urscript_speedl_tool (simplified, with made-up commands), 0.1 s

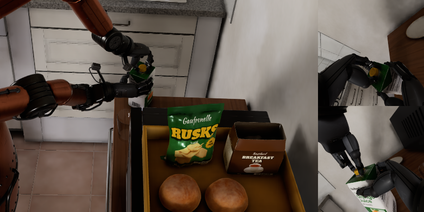R 30 995 1203, 50 6 86, 87 -4 -50, 58, tips 15 3 104, 17 74 105, 3 74 105, -9 74 102. L 31 960 1206, 9 98 15, -80 16 -58, 18, tips 8 -26 103, 21 -55 105, 4 -58 105, -9 -36 47. Camera 2019, 6 68 73, 100 -9 0

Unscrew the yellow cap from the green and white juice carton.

right: speedl(in_tool([0.000, 0.000, 0.000, 0.00, 0.00, 0.00]), a=5)
right: rq_move(117)
right: set_thumb([0.000, 0.000, 0.000])
right: set_index([0.000, 0.000, 0.000])
right: set_middle([0.000, 0.000, 0.000])
right: set_ring([0.000, 0.000, 0.000])
left: speedl(in_tool([-0.005, 0.004, 0.000, 0.09, -0.07, -0.35]), a=5)
left: rq_move(250)
left: set_thumb([0.004, -0.016, -0.010])
left: set_index([-0.001, 0.021, -0.005])
left: set_middle([0.000, 0.015, -0.005])
left: set_ring([0.000, 0.000, 0.000])
